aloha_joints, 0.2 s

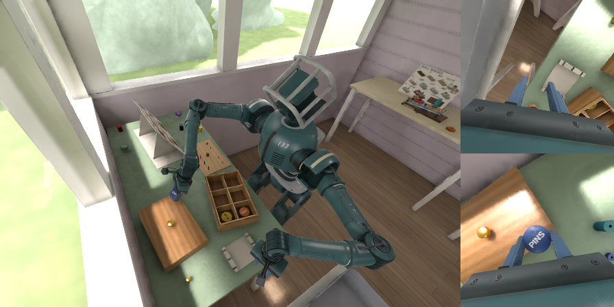R joints 101 23 -111 89 -102 70 83, 567 -102 104, 37 -9 -93, -23 -97 0, 49. L joints 94 74 -88 109 -87 95 52, 412 368 158, 1 -1 -100, 30 -95 1, 40. Torso joints 374. Base. Camera 685 484 949, -41 -59 -70, -86 51 8
[1.635, 1.297, -1.528, 1.896, -1.521, 1.653, 0.912, 0.36, 1.756, 0.396, -1.935, 1.546, -1.787, 1.216, 1.456, 0.45, 0.374, 0.000, 0.000, 0.000]

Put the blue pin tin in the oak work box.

[1.635, 1.297, -1.528, 1.897, -1.521, 1.653, 0.912, 0.36, 1.771, 0.304, -1.937, 1.587, -1.780, 1.243, 1.579, 0.36, 0.375, 0.000, 0.000, 0.000]
